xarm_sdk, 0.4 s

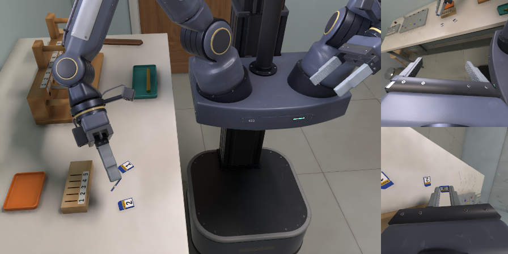R 449 -434 889, 67 31 -67, 64 22 74, 23. L 340 20 1008, 26 -76 -59, -91 1 -41, 110. Camera 938 -331 1437, -75 8 -66, 9 100 1
right.set_servo_cartesian([449.4, -434.2, 888.9, 132.1, -3.1, 112.2])
right.set_gripper_position(177)
left.set_servo_cartesian([339.8, 20.1, 1008.1, -145.6, -44.2, -116.1])
left.set_gripper_position(850)

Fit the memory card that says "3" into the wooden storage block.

right.set_servo_cartesian([435.2, -465.5, 893.0, 132.2, -22.2, 89.6])
right.set_gripper_position(101)
left.set_servo_cartesian([339.8, 20.2, 1008.1, -145.5, -44.2, -116.1])
